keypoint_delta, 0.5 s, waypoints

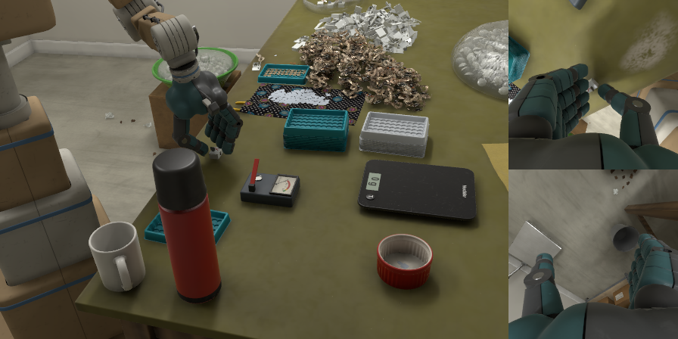R -532 541 405, 0 100 0, 88 0 47, 156, tips 0 -96 181, 43 93 184, 14 93 184, -14 93 184, -43 93 184. L -148 621 1043, 14 98 14, -85 19 -50, 17, tips 0 23 180, 43 -20 183, 14 -20 183, -14 -20 183, -43 -20 183. Camera 1413, -4 56 83, 100 7 0

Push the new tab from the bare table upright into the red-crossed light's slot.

R500500500 L509484508497502498504500502t500500500i500499500m500499500l500499500
